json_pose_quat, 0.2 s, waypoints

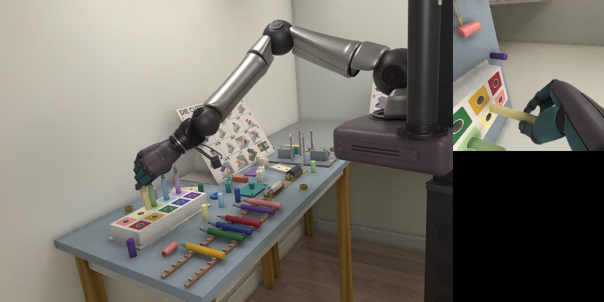R 484 521 135, 71 30 -64, -38 92 1, 4, tips 15 34 124, 16 60 125, 6 45 63, -10 43 56, -22 42 51. Base. Camera -356 853 420, 78 -58 -25, -61 -78 -11
{"arm": {"position": [0.484, 0.521, 0.135], "rotation": [0.414, -0.176, 0.889, 0.086], "gripper": 0.004, "thumb": [0.015, 0.034, 0.124], "index": [0.016, 0.060, 0.125], "middle": [0.006, 0.045, 0.063], "ring": [-0.010, 0.043, 0.056], "little": [-0.022, 0.042, 0.051]}, "base": [0.000, 0.000, 0.000]}

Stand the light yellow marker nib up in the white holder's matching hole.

{"arm": {"position": [0.509, 0.526, 0.130], "rotation": [0.467, -0.170, 0.862, 0.097], "gripper": 0.000, "thumb": [0.016, 0.046, 0.120], "index": [0.018, 0.050, 0.121], "middle": [0.006, 0.045, 0.064], "ring": [-0.010, 0.042, 0.056]}}
